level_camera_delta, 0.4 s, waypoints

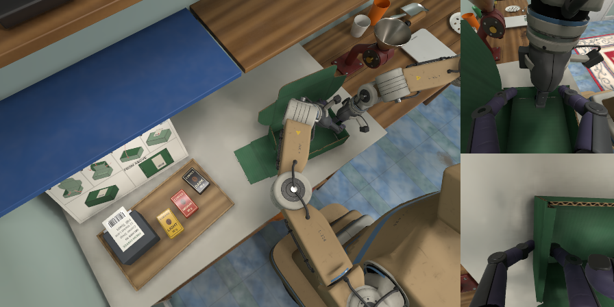R 378 996 522, -18 98 7, -89 -14 -43, 2, tips 0 -10 144, 0 9 145. L 355 912 509, 69 66 32, 42 -1 -91, 69, tips 0 44 146, 0 -42 146. Base. Camera 1874, 0 93 38, 100 0 0

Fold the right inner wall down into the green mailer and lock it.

R500500500500500500498t500523487i500468480 L513524509500499501500t500500500i500499500 B500500500
